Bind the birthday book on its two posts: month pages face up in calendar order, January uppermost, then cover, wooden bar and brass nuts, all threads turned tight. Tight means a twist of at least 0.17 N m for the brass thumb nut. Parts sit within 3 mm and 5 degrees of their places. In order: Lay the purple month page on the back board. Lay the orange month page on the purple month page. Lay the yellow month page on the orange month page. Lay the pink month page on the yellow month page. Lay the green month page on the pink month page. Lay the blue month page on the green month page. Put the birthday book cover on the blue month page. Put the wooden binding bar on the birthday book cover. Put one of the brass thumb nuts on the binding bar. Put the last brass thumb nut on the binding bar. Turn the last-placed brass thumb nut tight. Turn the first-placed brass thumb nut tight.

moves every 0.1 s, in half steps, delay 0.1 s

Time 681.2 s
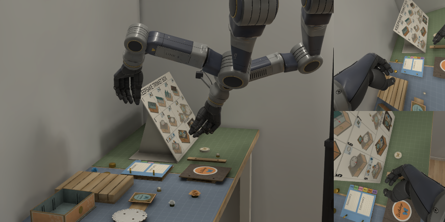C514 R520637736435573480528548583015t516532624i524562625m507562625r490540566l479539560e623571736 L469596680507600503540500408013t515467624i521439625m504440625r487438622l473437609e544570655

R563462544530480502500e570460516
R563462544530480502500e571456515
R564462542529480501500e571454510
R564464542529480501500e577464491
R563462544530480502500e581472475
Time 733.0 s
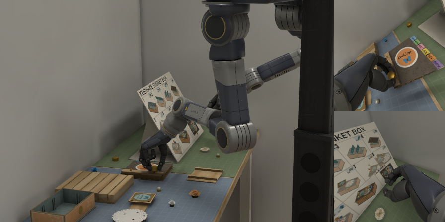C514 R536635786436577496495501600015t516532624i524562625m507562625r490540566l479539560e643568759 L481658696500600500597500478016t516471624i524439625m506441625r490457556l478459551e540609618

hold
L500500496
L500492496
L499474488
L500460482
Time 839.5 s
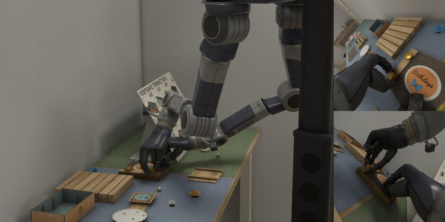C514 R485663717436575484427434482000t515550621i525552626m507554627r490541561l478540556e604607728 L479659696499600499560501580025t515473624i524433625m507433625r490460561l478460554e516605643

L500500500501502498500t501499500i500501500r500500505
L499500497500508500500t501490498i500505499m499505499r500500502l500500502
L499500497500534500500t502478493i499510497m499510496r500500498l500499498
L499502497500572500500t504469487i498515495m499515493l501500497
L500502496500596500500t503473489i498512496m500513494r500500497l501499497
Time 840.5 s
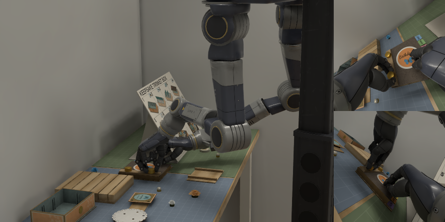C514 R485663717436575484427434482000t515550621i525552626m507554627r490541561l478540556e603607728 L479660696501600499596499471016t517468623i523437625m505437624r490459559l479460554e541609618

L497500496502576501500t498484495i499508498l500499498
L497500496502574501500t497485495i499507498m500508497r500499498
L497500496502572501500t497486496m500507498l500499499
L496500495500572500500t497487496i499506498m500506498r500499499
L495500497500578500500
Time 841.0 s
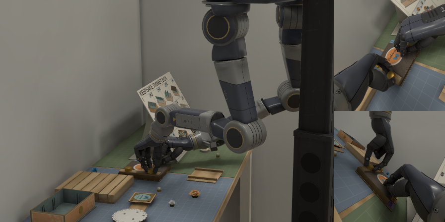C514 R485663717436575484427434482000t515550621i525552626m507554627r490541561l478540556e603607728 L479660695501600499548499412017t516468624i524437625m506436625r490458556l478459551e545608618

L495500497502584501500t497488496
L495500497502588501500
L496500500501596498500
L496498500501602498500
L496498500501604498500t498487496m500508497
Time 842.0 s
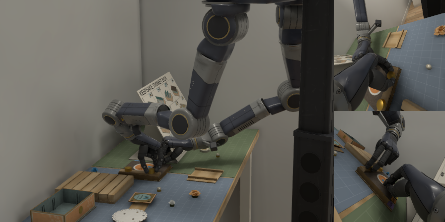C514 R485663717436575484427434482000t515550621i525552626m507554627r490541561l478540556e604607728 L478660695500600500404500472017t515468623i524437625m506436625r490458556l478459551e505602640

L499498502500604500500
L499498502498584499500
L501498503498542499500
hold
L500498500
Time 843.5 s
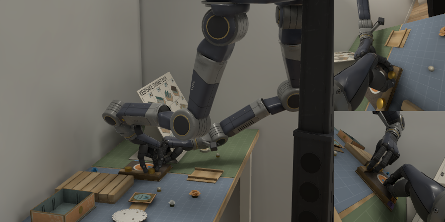C514 R485663717436575484427434482000t515550621i525552626m507554627r490541561l478540556e604607728 L478660696500600500426500433023t515471624i524434625m506433625r490458556l478459551e515607634

L501500498500398500500
L504500497500398500500
L503500499500398500500
L503500499500402500500
L504500502499410502500
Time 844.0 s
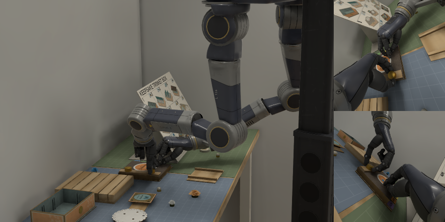C514 R485663717436575484427434482000t515550621i525552626m507554627r490541561l478540556e603607728 L478659695500600500514500401023t515471624i524434625m506433625r490458556l478459551e539609622

L504502502499418502500
L502502501500422500500
L504500502500424500500
L503500504500426500500
L501500503500426500500
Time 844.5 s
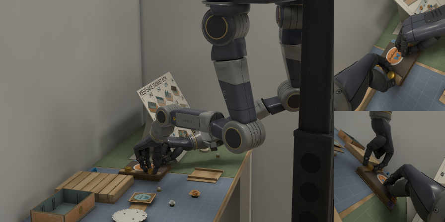C514 R485663717436575484427434482000t515550621i525552626m507554627r490541561l478540556e603607728 L479660696501600499577499437023t515471624i524434625m506433625r490458556l478459551e545608616

L499500502500424500500
L500500500500418500500
L497500501499410502500r500500501l500500501
L497500501499402502500t500501500r500502503l500501503
L497500501500398500500t500502500i500499500r500502506l500501503
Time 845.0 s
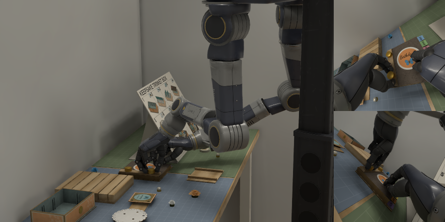C514 R485663717436575484427434482000t515550621i525552626m507554627r490541561l478540556e603607728 L479660696500600500599500513023t515471624i524434625m506433625r490458557l478459552e531610625

L498500499500398500500l500500503e414486583
L498498499500396500500r500500502l500500502
L498498499498412499500r500500502
L504498502499452497500r500500502l500500502
L503500499
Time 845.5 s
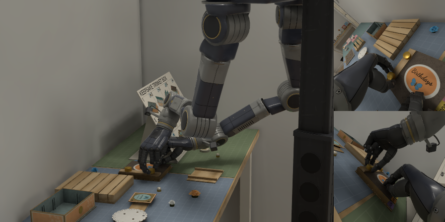C514 R485663718436575484427434482000t515550621i525552626m507554627r490541561l478540556e604607728 L479659697499600500561501579025t514473624i524433625m506433625r490460563l478459556e516605643

Lr500500502l501501503
hold
L501500498501502498500t500497501i500504501m500505500r500500502l501501502
L499500497501506498500
L500502496500524500500t501499500i500501500m500501500
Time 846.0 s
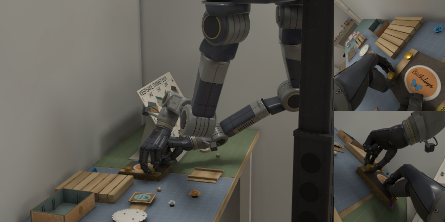C514 R485663718436575484427434482000t515550621i525552626m507554627r490541561l478540556e604607728 L479659696500600500562500579021t515471625i524436626m506435626r490460566l479461559e516605643

L499502497500560500500t500498499i500501499m500502499
L501500498500590500500t500497499
L502500496500602500500t500496499i499503499
L502500496500602500500t500490498i499505499m500504499r500500498l500500498
L501498498500598500500t501484495i499508498m500507497r500500497
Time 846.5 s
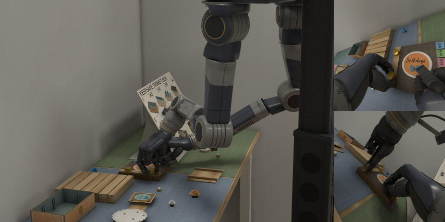C514 R485663717436575484427434482000t515550621i525552626m507554627r490541561l478540556e604607728 L479660696501600499599499512019t516470624i524437625m506437625r490460565l479461559e531610624

L501498498502594501500t501482494i499510497m500508496l501500497
L500498500502584501500t500484495m500508497r500500497
L498498499502576501500t500487496m500506497r500500497l501500498
L498498499502574501500t500489497i498508498m500506498l500500498
L499498497502574501500m500505498r500500497l500500498
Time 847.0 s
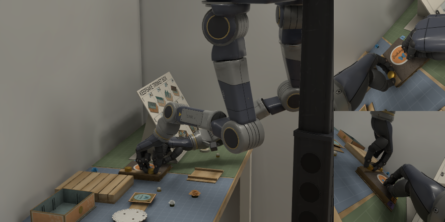C514 R485663717436575484427434482000t515550621i525552626m507554627r490541561l478540556e604607729 L479660695501600499578499438017t516469624i524437625m506437625r491460561l479460555e546608617

L499498497502574501500t500490497l500500498
L499498497500578500500t500491498i499507498m500505499r499499497l500499498
L498498499500582500500t499492498m500504499l500499498
L498498499500586500500i499506498l500499498
L499498497500594500500t499493498r500499499
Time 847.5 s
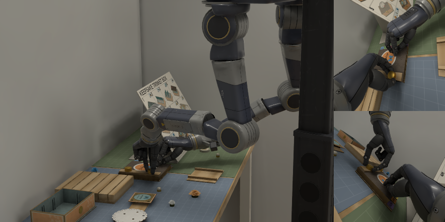C514 R485663717436575484427434482000t515550621i525552626m507554627r490541561l478540556e604607728 L479660695500600500515500401018t516470624i524437626m506437625r490459557l479459552e539609622

L499498497500602500500t499494499i499505499m500503499l500499499
L498500499499604497500t499495499i499505499m500502499r500498500l500499500
L499498497499604497500r500499500l500500501
L499498497498606499500t499496499i499504499r500500501
L499498497498606499500t499497499m500501499r500501502l501501502
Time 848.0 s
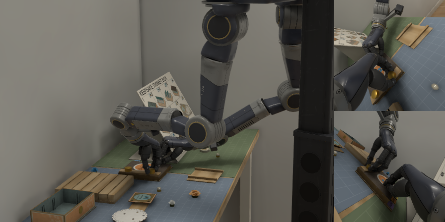C514 R485663717436575484427434482000t515550621i525552626m507554627r490541561l478540556e604607728 L478660696499600501426500432018t515470624i524436626m506437625r490458557l478459552e515607633

L499498497498604499500t499498499i499503499m500501500r500501502l501501502
L499498497497604501500r500500502l501501502
L499498497497604501500t499496499i499505498m500502499
L498498499498594499500t500493498i499506498m500504498
L496498498498554499500t500492498i499507498r500499498l500499498
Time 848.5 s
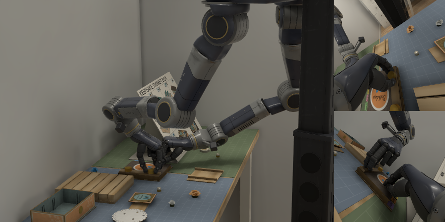C514 R485663717436575484427434482000t515550621i525552626m507554627r490541561l478540556e604607728 L479660696500600501402500522019t515470624i524436625m506437625r490458560l479460554e498597647

L497498496497518501500t500490497i499508498m500505498
Lt501489497i499509498m500506498r500499497
Ll500499498
L497498496500498500500t501492498i499506498m500504498l500500499
L496498498500494500500t500498499i500501499m500501499r500500501l500500501
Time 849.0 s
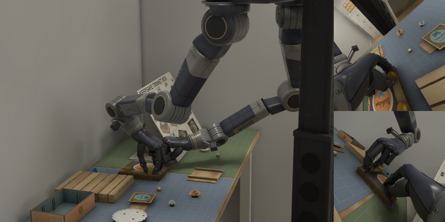C514 R485663717436575484427434482000t515550621i525552626m507554627r490541561l478540556e604607728 L479660696500600500404500529018t515469624i524437626m506437625r490457557l478458551e497596648

L498498499499482502500t500501500i500499500m500499500
L499498497499446502500t500503500i500498500m500498500
L499500497500412500500i499498500m500498500
L499500497500398500500
L501500498500396500500
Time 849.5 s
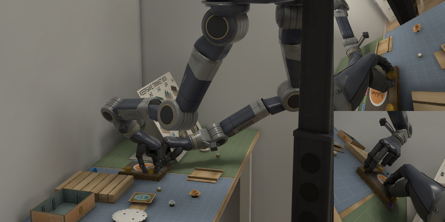C514 R485663717436575484427434482000t515550621i525552626m507554627r490541561l478540556e604607728 L478660696500600500404500472024t515472624i524433626m506433625r490457558l478459553e505602640

L501500498500396500500
L501500498500396500500
L503500499500396500500
L503500499500396500500i500499500r500501501l500501501
L503500499500396500500r500500502
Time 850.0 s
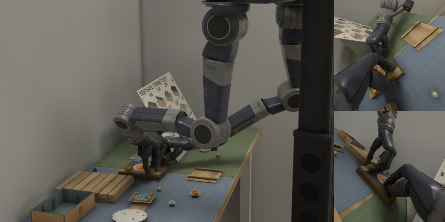C514 R485663717436575484427434482000t515550621i525552626m507554627r490541561l478540556e604607728 L478660696500600500473500404024t515472624i524433626m506433625r490458558l478459553e529610627

L503500499499398502500t500501501r499499503l501502503
L503500499499406502500r499499504l501502503
L504500502500414500500m500499500r500503504l501501503
L504502502500420500500r500502504
L504502502500426500500r500502503l500500502
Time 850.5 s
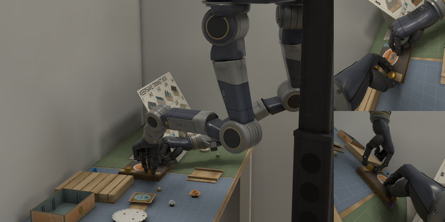C514 R485663717436575484427434482000t515550621i525552626m507554627r490541561l478540556e603607728 L479660695500600499557499418026t514473625i524432626m506433625r490459564l479461557e545608617

L503500504500428500500
L501500503500426500500l500500502
L499500502499424502500
L498500499499428502500
L498498499501454503500
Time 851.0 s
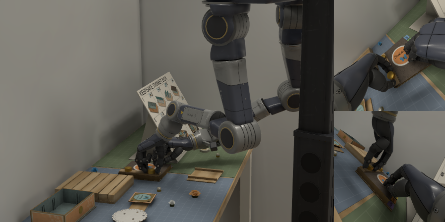C514 R485663717436575484427434482000t515550621i525552626m507554627r490541561l478540556e603607728 L479660696500600499596500472026t514473625i524432626m506432625r490460566l478461559e541609618

hold
hold
hold
L499500497500504500500t501497500i500502500
L499500497500512500500t501489498i500506499m500504499r500500499l500499499
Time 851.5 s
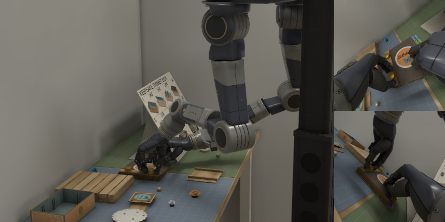C514 R485663717436575484427434482000t515550621i525552626m507554627r490541561l478540556e603607728 L479660696499600500598501478025t515473625i524433626m506432625r490460566l478461560e540609619

L499502497499536497500t500497500i500504500m500503500r500499500l501500500
L498500499499562497500t501492498i500504499m500503499
L498500499500572500500t501485495i499507498m500505498r500500497l501500498
L497500496502572501500t501483494m500506497r500500497
L497498496502572501500t500484495i499508498m500506498r500500497l501500497
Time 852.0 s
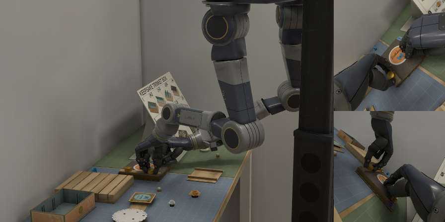C514 R485663717436575484427434482000t515550621i525552626m507554627r490541561l478540556e603607728 L479660695501600499573499431017t517468624i524436625m506436624r490460564l479461557e546608616

L496498498500574500500t499485495r500500497l501500497
L496498500500580500500
L496498500503584499500t498487496r500500497l500500498
L496498500503592499500t498488496i498507497m500505498r500499497l500500498
L496498500500600500500t498489497i499506498l500500498
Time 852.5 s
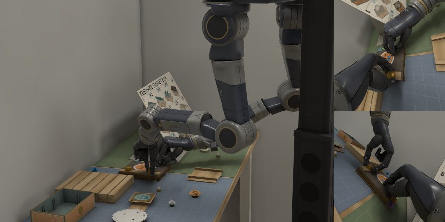C514 R485663717436575484427434482000t515550621i525552626m507554627r490541561l478540556e603607728 L479660695500600499504499400017t516468624i524436625m506436624r490460559l479461554e537610623

L497498501500604500500m500504499r500499497l500499498
L497498501501606498500i499507498m500505498
L497496501501606498500r500499498l500499499
L497498501499606497500e401472543
L500498500498606499500t497489497i499509498m500503499r499499499l500499499
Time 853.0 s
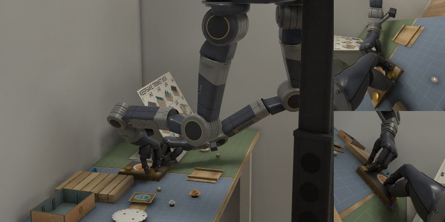C514 R485663717436575484427434482000t515550621i525552626m507554627r490541561l478540556e604607728 L478660696500600500418500442018t516469624i524436625m506436624r490458556l478460551e512606636

L498498499498604499500
L500498500498604499500t499489497r500499499l500499500
L500498500500602500500t500491497i499506498
L498498499500570500500r500499500
L499498497498528499500t501492498m500503499
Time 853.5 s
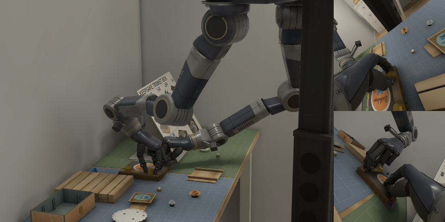C514 R485663717436575484427434482000t515550621i525552626m507554627r490541561l478540556e604607728 L478660696500600500404500527018t514468624i523435625m506435625r490457556l478458551e497596648

L499498497t501492498i499507498m500504499
Lt502489497i499508498m500505499
Lt502490497i500507498
L499498497500494500500t501496499i500503499m500502499
L499498497500488500500t500501500i500499500m500499500
L501498498502456501500t500502500i499498500m500498500
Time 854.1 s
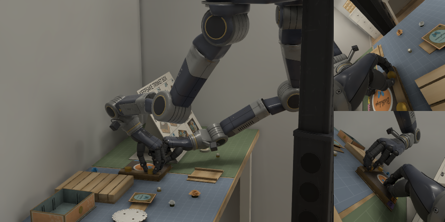C514 R485663717436575484427434482000t515550621i525552626m507554627r490541561l478540556e604607728 L478660696500600500404501528019t514469624i524435625m506435625r490457556l478458551e497596648

L501500498501418503500t500502500i499497500m500497500
L502500496500398500500
L502500496500394500500t500502500i500499500m500501500
L501500498500394500500i500501500r500501501l500500501
L500500500500394500500t501502500m500501500r500500503l500500502
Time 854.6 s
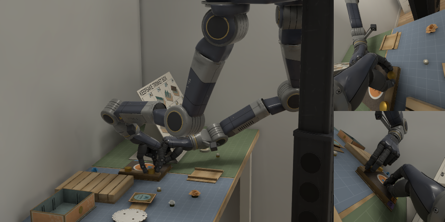C514 R485663717436575484427434482000t515550621i525552626m507554627r490541561l478540556e604607728 L478660696500600500414500448024t513472624i523432625m506433625r490457556l478458551e513606635

L501500498500394500500r500502505l501502505
L503500499500394500500t501501500i501500500r500501503l501501503
L503500499499394502500r500500502
L503500499499394502500r500500502l500500502
L503500499502404501500
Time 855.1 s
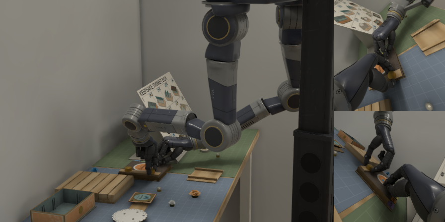C514 R485663717436575484427434482000t515550621i525552626m507554627r490541561l478540556e604607729 L478660695500600499499499400025t514473624i524433625m506433625r490458561l478459555e538610623

L502500501502416501500r500500502
L504502502500422500500r500500502l500500501
L504500502500424500500
L503500504500426500500r500501501
L501500503500426500500r500501501l501501501
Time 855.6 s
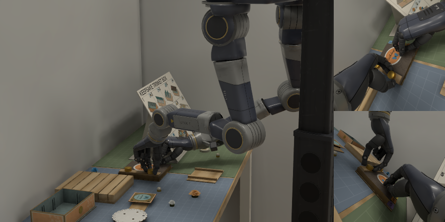C514 R485663717436575484427434482000t515550621i525552626m507554627r490541561l478540556e604607729 L479660695501600500575499434026t514473624i524433625m506433625r490459564l478460558e546608616

L499500502500424500500
L498500499499420502500
L498500499499414502500r500500501
L497500501500402500500
L497500501500394500500l500500501
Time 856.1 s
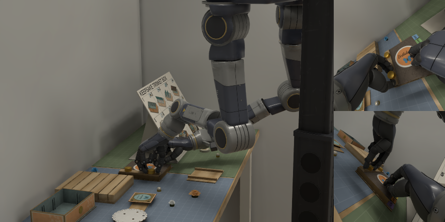C514 R485663717436575484427434482000t515550621i525552626m507554627r490541561l478540556e604607729 L479660696500600500600500498026t514473624i524433625m506433625r490459565l479461559e532610623

L497500501500392500500e405486586
L500498500498418499500
L500498500498460499500
L503500499
hold
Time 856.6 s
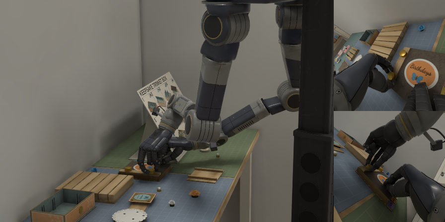C514 R485663717436575484427434482000t515550621i525552626m507554627r490541561l478540556e604607728 L479660696499600500579501562026t514473624i524433625m506433625r490459566l478461559e519607637

hold
L500500500501504498500t501495500i500505500m500504500
L500500500501514498500
L501500498500550500500i500505500m500504500
L501500498500584500500t500495499i499503499m500502499
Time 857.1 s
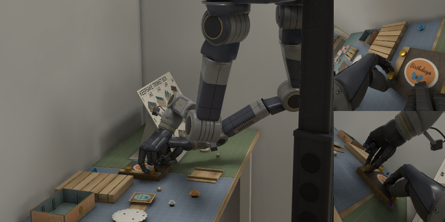C514 R485663717436575484427434482000t515550621i525552626m507554627r490541561l478540556e604607728 L479660696500600500588500547020t515471625i524437626m506435625r490459566l478461559e522608632

L504500497500600500500t501482494i498508497m500508497r500500498l500500498
L504500497500602500500t502470488i497514495m499513494r500500497l501500497
L501498498500594500500t502468486i497517494m499515493r500500497
L501498498502586501500i497519493m499517492r500500497l501499497
L499498497502582501500r500500497e539494477
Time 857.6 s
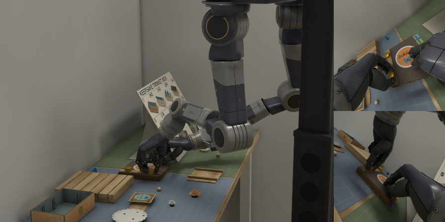C514 R485663717436575484427434482000t515550621i525552626m507554627r490541561l478540556e604607729 L479660696501600499595499467016t517467624i523436625m505436625r490459563l479461556e543609618

L499498497502580501500t500471487r500500497l500500498
L498498499502576501500t498472488i498518494m501515494r500500497l500500498e496498491
L498496499502550501500t498473489i498517494m501514494l500500498
L500496500502520501500t497474489m500513494r500499497l500499498
Lt496476491i498515495m500512495
